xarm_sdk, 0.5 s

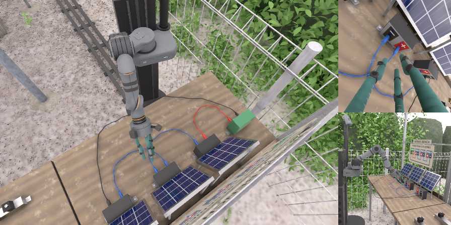R 688 -169 100, 67 0 -74, 73 19 66, 44. Base. Camera 964 -211 1093, -43 20 -88, 34 94 4
arm.set_servo_cartesian([687.5, -169.1, 100.5, 138.6, 7.6, 98.2])
arm.set_gripper_position(292)
base.move(0.0, 0.0, 0.0)

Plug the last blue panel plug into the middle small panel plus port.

arm.set_servo_cartesian([658.1, -154.5, 150.0, 151.3, 1.9, 86.7])
arm.set_gripper_position(477)
